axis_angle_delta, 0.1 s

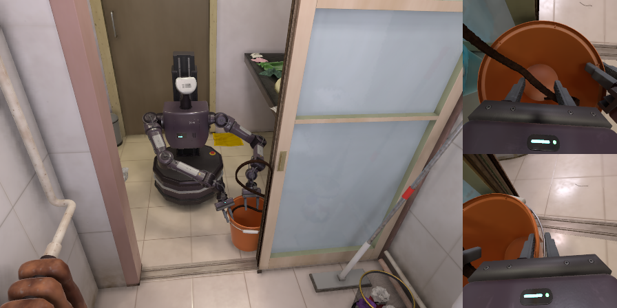R 600 235 242, 65 29 -70, 27 -95 -14, 20. L 550 372 276, 45 0 -89, -3 -100 -1, 60. Camera 1818 22 1556, -82 13 -56, 13 99 4

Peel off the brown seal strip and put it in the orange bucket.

right position: 0.0 0.0 0.0; rotation: -0.02 0.00 -1.00 0.3; gripper: 1.5
left position: -0.7 -0.1 4.0; rotation: -0.10 -0.97 0.20 5.1; gripper: 6.0
